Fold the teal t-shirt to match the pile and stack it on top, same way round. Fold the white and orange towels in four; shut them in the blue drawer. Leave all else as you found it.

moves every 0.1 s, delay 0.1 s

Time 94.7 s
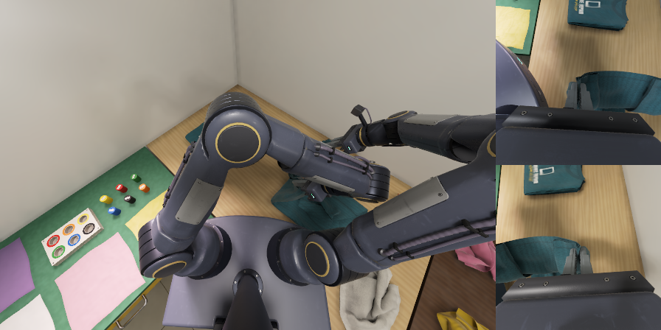C561 R582632349458582539568500574007e582533272 L547632310458582538567500574004e501549294 E503560

R499500499500500500500
hold
hold
hold
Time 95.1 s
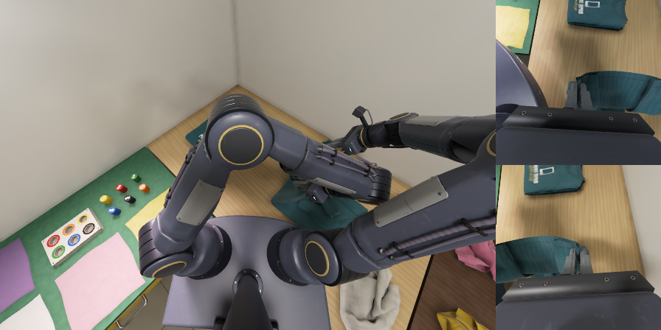C561 R583632349458582539568500574007e583533272 L547632310458582539567500574004e502549294 E503560

hold
R498499499 L498499499
R497499499 L497500499
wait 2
L499499499
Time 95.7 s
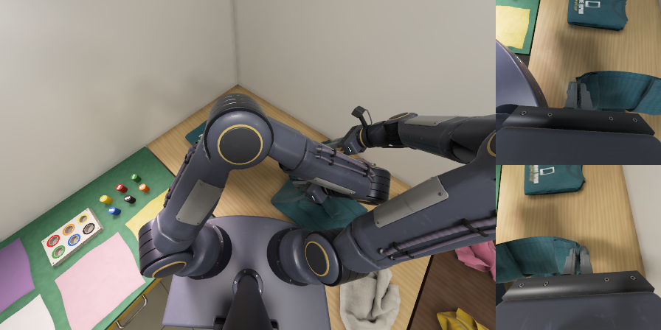C561 R582632349458582539568500574007e583533272 L546632310458582539567500574004e502549294 E503560

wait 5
R498499500 L498499499 B499499500
L497499500
R497498500 L497499501 B499498500
R497499501 L497499501 B498498500
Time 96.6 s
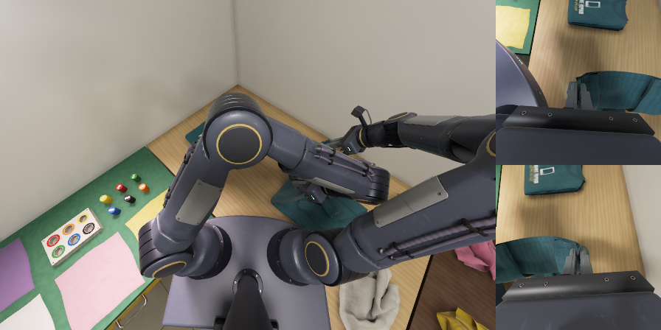C561 R582632349458582539568500574007e582533272 L546632310458582539567500574004e501549294 E503560

R496499502 L497499502 B497497500
R496499502 L496499501 B497497500
R495498502 L495499502 B497496500
R495499503 L494500503 B497496500
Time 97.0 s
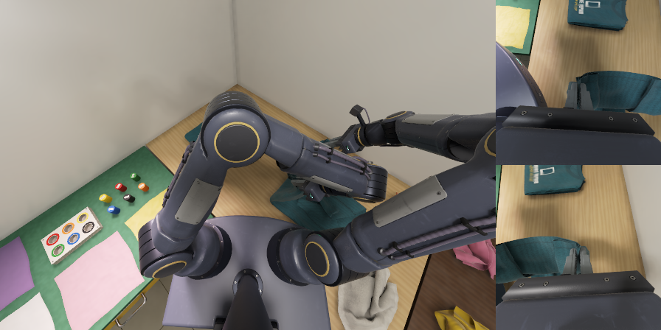C561 R581632350458582539568500574007e582533273 L545632311458582539567500574004e500548294 E503560

R495499503 L494500503 B496495500
R494499504 L494499504 B496495500
R493499504 L494499504 B495494500
R493499505 L493499504 B495494500
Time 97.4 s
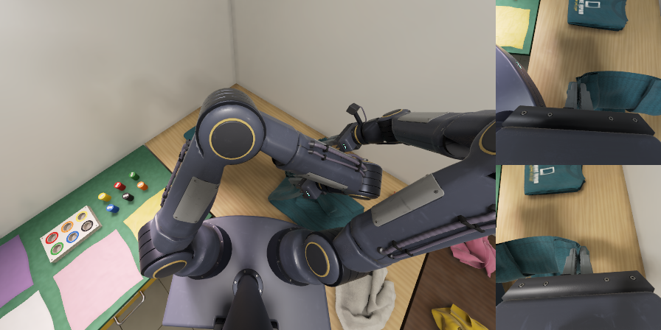C561 R579632352458582538568500574007e581533274 L543632313458582539567500574004e498548295 E503560

R492499505 L492500505 B494493500
R493499505 L493499505 B494493500
R492499506 L492499506 B494493500
R492499506 L492499506 B494493500
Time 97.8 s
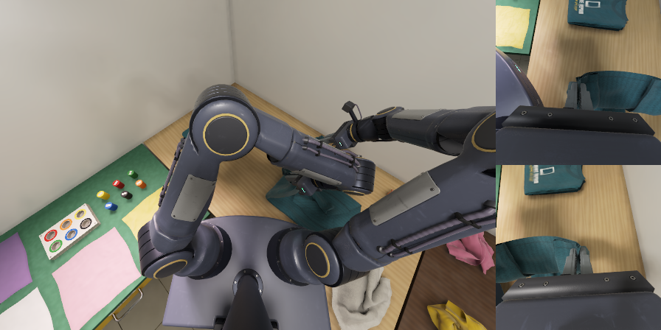C561 R576632355458582539568500574007e581533276 L540632316458582539567500574004e496547296 E503560

R490499507 L490500508 B493492500
R490499507 L490499507 B492491500
R490499507 L490499507 B492490500
R490499507 L490499507 B492490500
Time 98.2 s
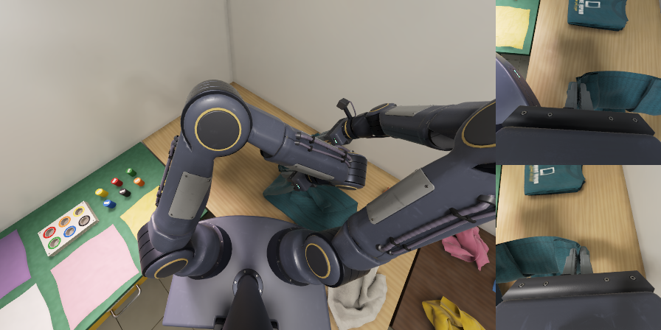C561 R573632358458582538568500574007e579533278 L537632319458582539568500574004e493546298 E503560

R490499508 L489500509 B492490500
R489498509 L489499508 B492490500
R488498509 L488499509 B491490500
R488499509 L489499509e491499507 B491489500
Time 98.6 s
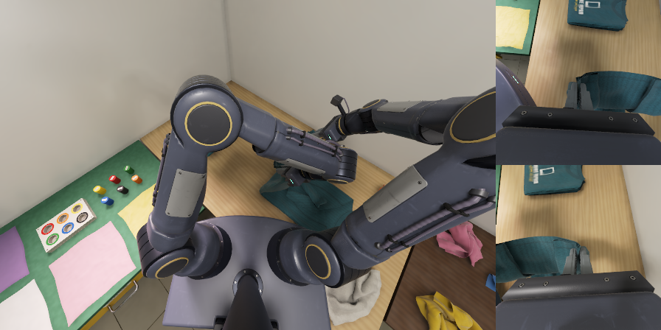C561 R569632362458582538568500574007e578534280 L533632322458582539567500574004e490545299 E503560

R488499509 L489499509 B490489500
R488499509 L488499509 B490488500
R488499509 L487500509 B490488500
R487499510 L487499510 B490488500
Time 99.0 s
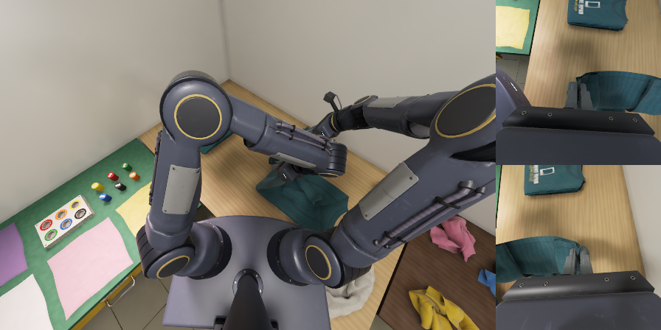C561 R564632366458582538568500574007e576534284 L528632327458582539567500574004e486544301 E503560

R488499511 L488499511 B490488500
R487499510 L487499510 B490488500
R486499511 L486500511 B489487500
R487499510 L487499510 B489487500
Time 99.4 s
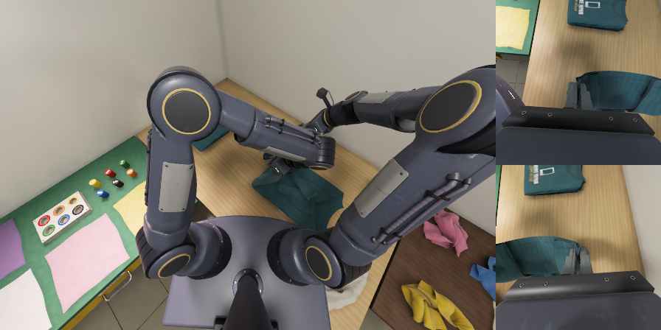C561 R559633370458582538568500574007e573535287 L523632331458582539567500574004e482543302 E503560

R486498511 L485499511 B488486500
R487499511 L486499511 B489487500
R486499512 L486499512 B489487500
R485499512 L486500512 B489486500
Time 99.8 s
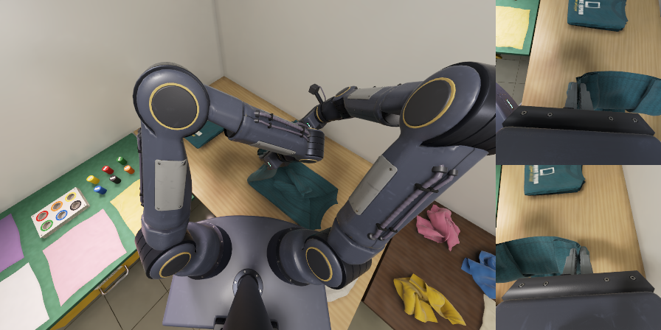C561 R554632376458582539568500574007e570536291 L518632336458582539567500574004e477542304 E503560

R486499511 L486500511 B488486500
R486499511501500500500 L486499511 B488486500
R486499511 L486498511 B488486500
R486499512 L486499512 B488486500
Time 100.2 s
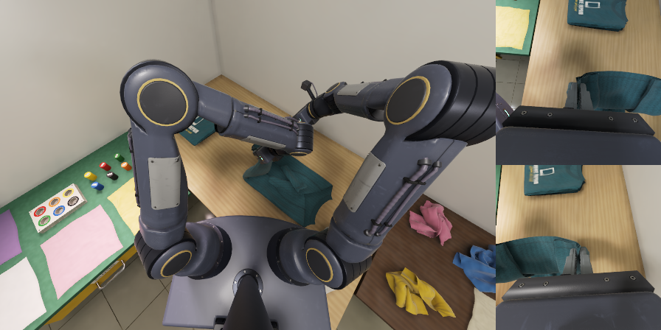C561 R548632381458582539568500574007e567538295 L512632341458582539567500574004e473542304 E503560

R486500513 L485500513 B488485500
R486498511 L486499511 B488486500
R485499512 L485499512 B488486500
R486499511 L486499511 B488486500
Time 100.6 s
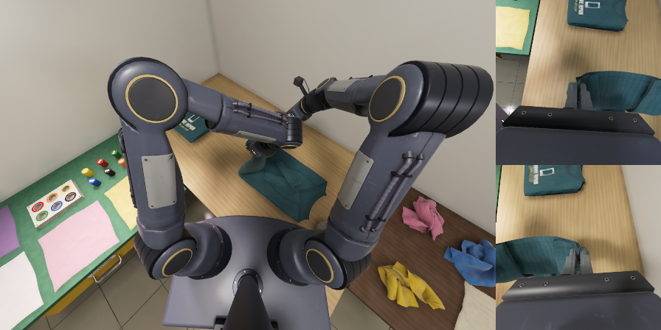C561 R543632386458582539568500574007e563539298 L507632347458582539567500574004e469541305 E503560

R486499512 L486500512 B489486500
R486499512 L486500512 B488486501
R486499512 L486499512 B488486500
R485499511 L486499511 B488486500
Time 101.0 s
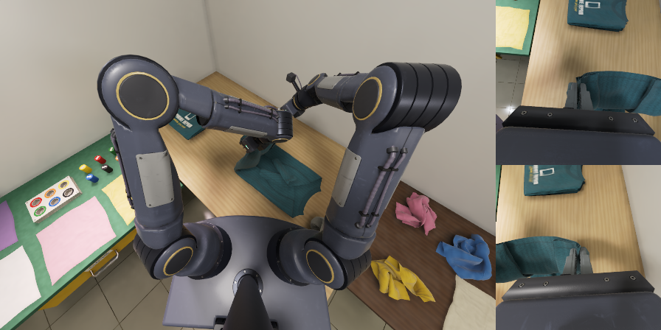C561 R537633391458582539568500574007e559541302 L501633352458582539567500574004e465541306 E503560

R486498511 L486499511 B489486500
R486499512 L486499512 B489486500
R487499512 L486499512 B488486500
R487500511 L487499511 B488486500
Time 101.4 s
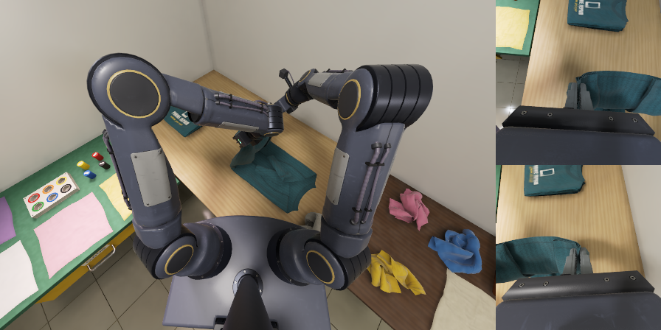C561 R531633397458582539568500574007e555545306 L495633358458582539568500574004e461541305 E503560

R487499510 L487499510 B488486500
R487499510 L488499511 B489487500
R488499511 L488500511 B489488500
R487499511 L487500511 B490487500
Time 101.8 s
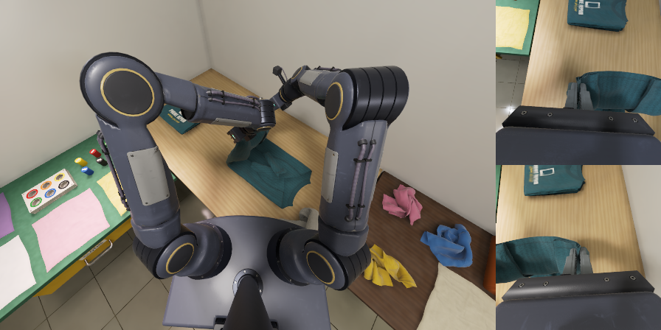C561 R526633401458582539568500574007e552547309 L490632362458582539567500574004e458541307 E503560

R488498510 L487499510 B490487500
R488499510 L488499510 B490488500
R489499510 L489499509 B490489500
R488499510 L488499510 B490488500
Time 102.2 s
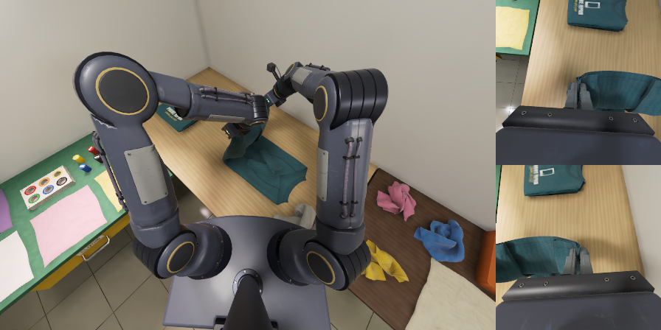C561 R521632406458582539568500574007e548550312 L485633367458582539567500574004e456542307 E503560

R490499509 L489499509 B490488500
R490499509 L490499509 B490489500
R490499508 L490499509 B491490500
R490499508 L489499509 B492490500
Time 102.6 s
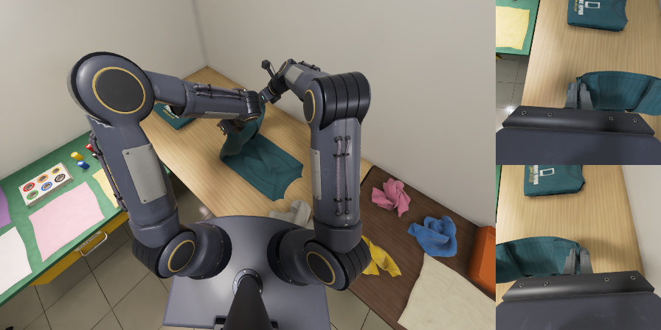C561 R516632410458582539568500574007e545553315 L481632371458582539567500574004e453542307 E503560

R491500508 L490499508 B492490500
R491499508 L491499508 B492490500
R491499507 L491499507 B492490500
R491498507 L491499507 B492491500
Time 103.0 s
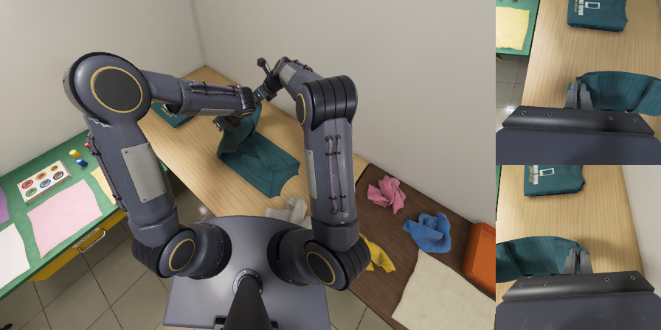C561 R512632414458582539568500574007e542557317 L477632375458582539567500574004e452543308 E503560

R492499507 L492499506 B493491500
R493499506 L492499506 B493492500
R493500506 L493500506 B493492501
R494499505 L494500505 B494493500
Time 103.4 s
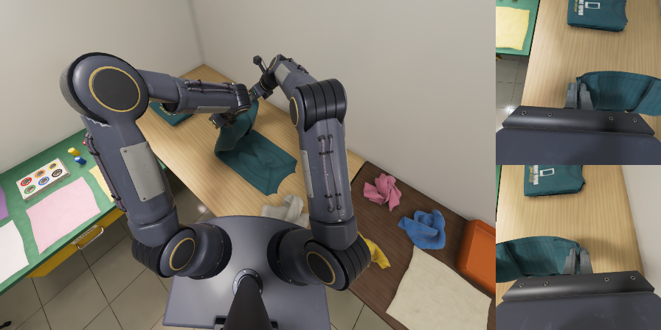C561 R509633417458582539568500574007e540560319 L473632378458582539567500574004e450543308 E503560

R493498505 L494499505 B494493500
R494499505 L494499505 B495494500
R494500504 L494499504 B495494500
R495498504 L494499504 B496494500
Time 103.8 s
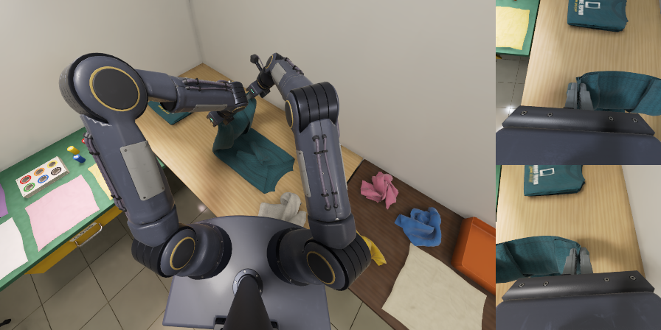C561 R506632419458582539568500574007e539563321 L471633380458582539567500574004e449544309 E503560

R496499503 L496499504 B496495500
R496499503 L496499503 B496495500
R496499502 L496499502 B496496500
R497499502 L496499502 B497497500
